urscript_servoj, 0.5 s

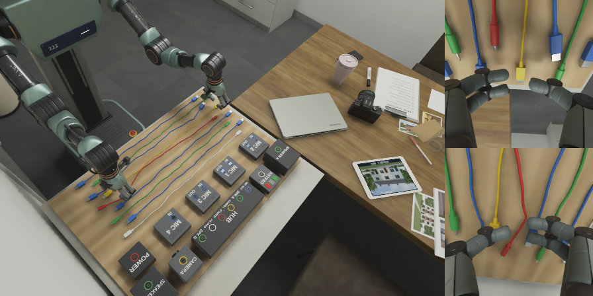R joints 57 0 51 -2 -107 -16, 674 -245 43, 2 -3 -100, 96 26 1, 20, tips 0 -19 130, 12 18 131, -12 19 131. L joints 49 4 67 -5 -114 -5, 636 302 47, 2 13 -99, -100 0 -2, 25, tips 0 22 129, 12 -20 131, -12 -21 131. Torso joints 558. Base. Camera 1156 -358 1006, -30 44 -84, 74 66 8
servoj([0.9994, 0.0029, 0.8888, -0.0270, -1.8639, -0.2772]) # right
rq_move(214) # right
set_thumb([0.000, -0.019, 0.130]) # right
set_index([0.012, 0.018, 0.131]) # right
set_middle([-0.012, 0.019, 0.131]) # right
servoj([0.8525, 0.0709, 1.1725, -0.0932, -1.9902, -0.0902]) # left
rq_move(205) # left
set_thumb([0.000, 0.022, 0.129]) # left
set_index([0.012, -0.020, 0.131]) # left
set_middle([-0.012, -0.021, 0.131]) # left
set_torso([0.558])
set_base([0.000, 0.000, 0.0000])

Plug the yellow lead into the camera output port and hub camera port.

servoj([0.8417, -0.0040, 1.1949, -0.1378, -1.9850, -0.0711]) # right
rq_move(210) # right
set_thumb([0.000, -0.020, 0.130]) # right
set_index([0.012, 0.019, 0.131]) # right
servoj([0.8532, 0.0709, 1.1703, -0.0932, -1.9888, -0.0901]) # left
set_thumb([0.000, 0.021, 0.129]) # left
set_index([0.012, -0.020, 0.130]) # left
